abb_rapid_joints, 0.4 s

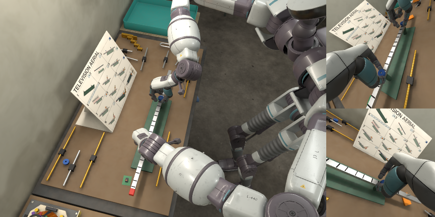R joints 115 41 -112 129 43 -91 121, 597 -110 104, 1 1 -100, 90 -44 0, 6, tips 24 39 150, 26 77 155, 9 54 86. L joints 113 54 -107 104 101 -38 -25, 697 157 104, 0 -2 -100, -41 91 -1, 11, tips 21 -35 152, 24 -77 155, 9 -56 79. Torso joints 467. Base. Camera 730 688 1119, -11 -59 -80, -99 13 5
T_ROB_R: MoveAbsJ [114.7,41.3,-111.6,129.1,43.3,-90.9,120.9], vmax, fine, tool0;
T_ROB_R: g_MoveTo 6.3;
T_ROB_R: Set_thumb [23.5,39.0,149.6];
T_ROB_R: Set_index [26.4,77.5,154.6];
T_ROB_R: Set_middle [8.9,54.0,86.4];
T_ROB_L: MoveAbsJ [113.4,53.8,-106.6,103.5,101.1,-37.6,-24.6], vmax, fine, tool0;
T_ROB_L: g_MoveTo 10.8;
T_ROB_L: Set_thumb [20.5,-35.3,152.5];
T_ROB_L: Set_index [24.2,-77.2,155.0];
T_ROB_L: Set_middle [9.1,-55.7,78.6];
Set_torso [467.1];
Set_base [0.0,0.0,0.0];

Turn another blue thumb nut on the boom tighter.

T_ROB_R: g_MoveTo 44.3;
T_ROB_R: Set_thumb [20.9,14.1,152.8];
T_ROB_R: Set_index [21.4,102.9,155.4];
T_ROB_R: Set_middle [8.9,54.0,93.4];
T_ROB_L: MoveAbsJ [113.4,53.8,-106.7,103.5,101.1,-37.7,-24.5], vmax, fine, tool0;
T_ROB_L: g_MoveTo 14.8;
T_ROB_L: Set_thumb [20.5,-31.6,152.5];
T_ROB_L: Set_index [23.0,-81.0,155.0];
Set_base [0.1,0.1,0.0];
